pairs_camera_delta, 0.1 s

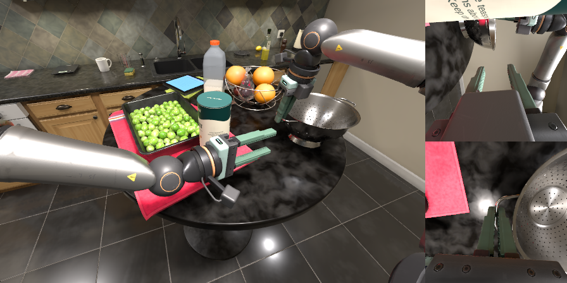R 211 -74 546, -6 65 76, 94 -22 27, 5. L 121 2 390, 87 -24 42, 5 -81 -58, 40. Camera 415, 0 -76 -65

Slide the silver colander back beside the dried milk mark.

R: position x=+0 y=-1 z=+0 rotation rx=+0.0 ry=+0.2 rz=+0.3 grip=-5 | L: position x=+0 y=+0 z=+0
